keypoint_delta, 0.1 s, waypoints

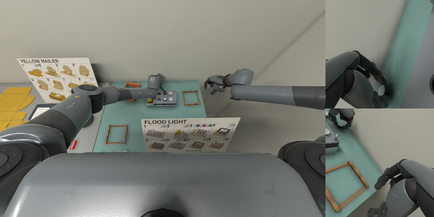R 302 561 438, 1 100 1, -41 0 91, 22, tips 17 20 123, 26 73 125, 6 44 75, -13 40 66. L -32 665 569, -24 94 25, -50 10 -86, 10, tips 16 -28 123, 25 -64 125, 6 -44 69, -13 -40 62. Base. Head 0 62. Camera 687, 0 88 47, 100 0 0

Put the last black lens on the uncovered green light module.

R499500500499500504502500496t500500500i500501500m500500498r500501499 L500500500505499508495501492t502489498i499511497m500500498r500500498 B500500500 E500500
